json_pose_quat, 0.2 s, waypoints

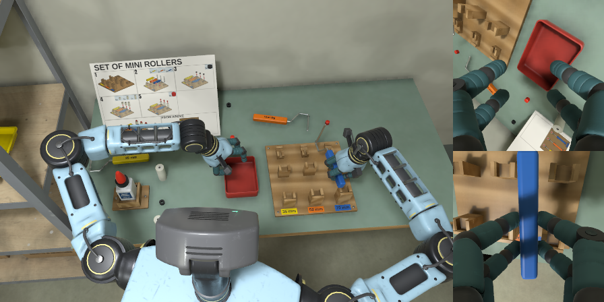R 534 -252 981, 12 21 -97, 37 -92 -15, 12, tips 19 -14 130, 19 14 131, -19 14 131, -19 -14 130. L 470 62 1028, 29 -39 -87, -60 64 -48, 44, tips 19 30 131, 19 -30 131, -19 -30 131, -19 30 131. Base. Camera -97 -80 1992, 52 15 -84, 24 -97 -2
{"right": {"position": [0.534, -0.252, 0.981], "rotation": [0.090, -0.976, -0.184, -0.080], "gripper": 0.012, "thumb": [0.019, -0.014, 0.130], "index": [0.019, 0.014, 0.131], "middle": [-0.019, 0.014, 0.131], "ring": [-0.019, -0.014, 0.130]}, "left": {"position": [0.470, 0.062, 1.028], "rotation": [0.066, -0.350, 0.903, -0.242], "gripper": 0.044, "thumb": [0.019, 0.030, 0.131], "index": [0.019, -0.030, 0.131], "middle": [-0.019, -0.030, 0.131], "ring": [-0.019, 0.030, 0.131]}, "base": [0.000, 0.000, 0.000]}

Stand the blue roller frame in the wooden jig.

{"right": {"position": [0.550, -0.280, 0.974], "rotation": [0.020, -0.980, -0.152, -0.125], "gripper": 0.000, "thumb": [0.019, 0.016, 0.111], "index": [0.019, -0.030, 0.094], "middle": [-0.019, -0.030, 0.094], "ring": [-0.019, 0.030, 0.094]}, "left": {"position": [0.471, 0.063, 1.028], "rotation": [0.067, -0.349, 0.904, -0.238], "index": [0.019, -0.031, 0.131], "middle": [-0.019, -0.031, 0.131]}}
